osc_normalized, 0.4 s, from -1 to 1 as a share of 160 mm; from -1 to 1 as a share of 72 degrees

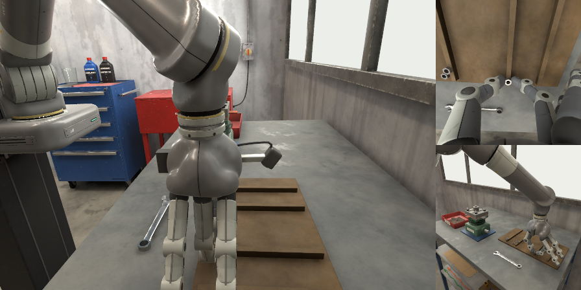R 575 -386 36, 0 0 -100, -5 -100 0, 9, tips 0 -18 175, 30 122 160, 0 15 177, -30 121 160. Camera 608 -696 308, -4 94 -35, 100 3 -5

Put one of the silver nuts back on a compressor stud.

[-0.021, 0.165, 0.215, -0.001, 0.005, 0.069, 1.00, 0.000, 0.010, -0.003, 0.000, -0.059, 0.044, 0.000, -0.013, -0.006, 0.000, -0.068, 0.048]
